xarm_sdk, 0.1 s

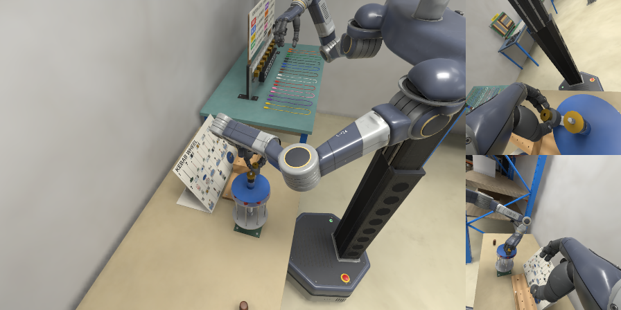R 332 -293 1371, 0 42 -91, 79 55 26, 56, tips 15 11 124, 24 82 125, 7 82 126, -10 40 66, -21 39 60. L 452 62 1054, 0 1 -100, 92 40 0, 23, tips 16 -28 124, 24 -66 125, 6 -65 126, -10 -43 56, -22 -42 51. Base. Camera 474 711 1753, 7 -71 -71, -100 -6 -4
right.set_servo_cartesian([332.4, -292.7, 1371.1, 164.1, -19.3, 130.1])
right.set_gripper_position(495)
right.move_thumb(14.8, 11.3, 124.4)
right.move_index(24.0, 82.0, 125.2)
right.move_middle(6.7, 82.5, 125.6)
right.move_ring(-9.9, 40.1, 66.4)
right.move_little(-21.0, 38.7, 59.7)
left.set_servo_cartesian([451.8, 62.3, 1053.7, 179.9, -0.6, 113.7])
left.set_gripper_position(203)
left.move_thumb(15.7, -27.7, 124.2)
left.move_index(24.1, -65.8, 125.1)
left.move_middle(5.8, -65.4, 125.7)
left.move_ring(-10.3, -43.0, 55.7)
left.move_little(-21.9, -41.9, 51.0)
base.move(0.0, 0.0, 0.0)

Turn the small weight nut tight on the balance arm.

right.set_servo_cartesian([331.7, -291.3, 1371.3, 164.2, -19.2, 130.1])
right.move_thumb(14.7, 11.4, 124.4)
right.move_index(23.9, 82.1, 125.2)
right.move_ring(-10.0, 40.3, 65.5)
right.move_little(-20.7, 38.6, 59.7)
left.set_servo_cartesian([450.6, 63.2, 1053.5, 179.9, -0.3, 142.1])
left.set_gripper_position(265)
left.move_thumb(15.7, -24.6, 124.3)
left.move_index(24.3, -68.3, 125.1)
left.move_middle(5.8, -69.7, 125.6)
left.move_ring(-10.3, -41.5, 59.7)
left.move_little(-21.4, -40.4, 54.0)
base.move(-0.1, 0.1, 0.0)
